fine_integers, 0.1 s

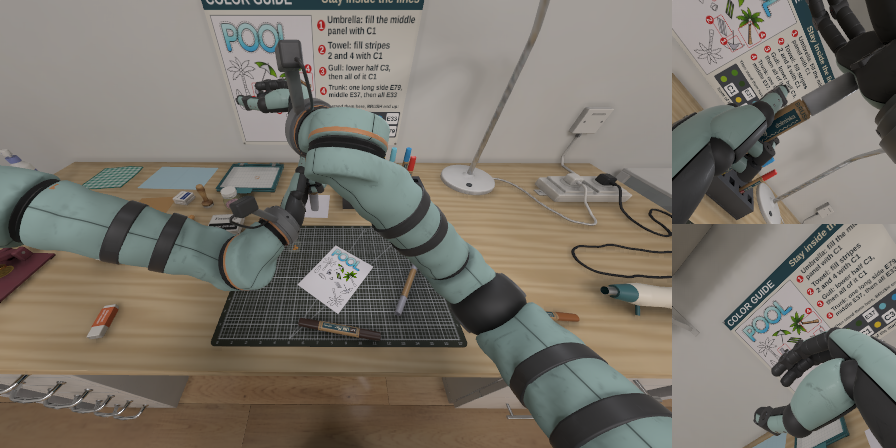R 637 119 339, 37 93 -1, 93 -37 1, 32, tips 13 17 104, 20 62 106, 6 61 105. L 599 -6 239, 23 -92 33, -97 -22 8, 0, tips 54 -81 66, 20 -39 47, 5 -38 45. Base. Head 0 23. Camera 276 1 430, 72 0 -69, 0 -100 0
63667,11857,33906,-14842,-10173,-14801,3154,1262,1717,10444,2018,6162,10552,575,6100,10540,59874,-617,23869,11278,-8065,14854,0,5418,-8060,6622,1959,-3868,4708,472,-3809,4505,0,0,0,10,3998

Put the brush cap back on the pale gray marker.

63703,11835,33240,-14791,-10096,-14818,3155,1279,1722,10446,2017,6092,10498,570,6040,10520,59897,-651,23991,11344,-8125,14827,0,5371,-8046,6677,1999,-4252,4531,468,-4284,4388,4,15,2,15,4001
